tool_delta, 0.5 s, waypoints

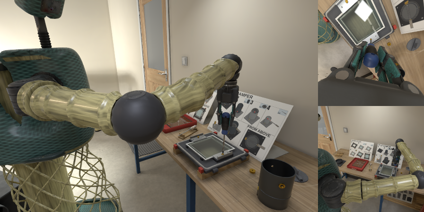R 271 327 712, 0 100 0, 92 0 -40, 31. Base. Camera 568, -2 33 94, 100 6 0

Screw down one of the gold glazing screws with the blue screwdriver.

R501499499500501381491 B500500500
